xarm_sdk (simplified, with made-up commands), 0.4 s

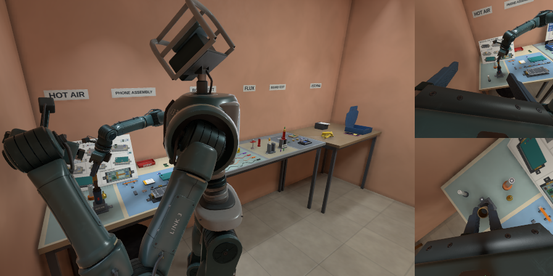R 520 -226 206, 42 0 -91, 2 -100 1, 20. L 422 175 471, 44 -86 -25, -85 -31 -43, 110. Base. Camera 92 691 637, -11 -95 -29, -99 12 0
right.set_servo_cartesian([519.7, -225.7, 206.2, 179.6, -24.7, 1.3])
right.set_gripper_position(151)
left.set_servo_cartesian([422.1, 174.9, 471.4, -120.8, -60.3, -125.6])
left.set_gripper_position(850)
base.move(0.0, 0.0, 0.0)

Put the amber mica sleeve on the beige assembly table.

right.set_servo_cartesian([519.5, -226.0, 235.3, 179.6, -24.7, 1.2])
right.set_gripper_position(135)
left.set_servo_cartesian([422.0, 174.9, 471.4, -120.8, -60.3, -125.6])
base.move(-0.1, 0.0, 0.0)
